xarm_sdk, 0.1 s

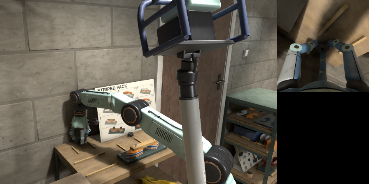R 666 103 869, 3 -1 -100, -8 100 -2, 29, tips 0 -23 146, 19 11 147, -20 12 146. Base. Camera -340 767 1480, 64 -72 -27, -74 -67 2
arm.set_servo_cartesian([665.8, 103.3, 869.3, -179.1, 1.9, -175.3])
arm.set_gripper_position(176)
arm.move_thumb(0.0, -22.9, 146.4)
arm.move_index(19.0, 11.1, 146.7)
arm.move_middle(-20.2, 11.5, 146.4)
base.move(0.0, 0.0, 0.0)

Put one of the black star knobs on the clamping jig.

arm.set_servo_cartesian([665.8, 103.3, 871.4, -179.1, 1.9, -175.3])
arm.set_gripper_position(82)
arm.move_thumb(0.0, -5.9, 138.9)
arm.move_index(-2.1, -1.2, 134.5)
arm.move_middle(-0.1, 0.2, 135.2)
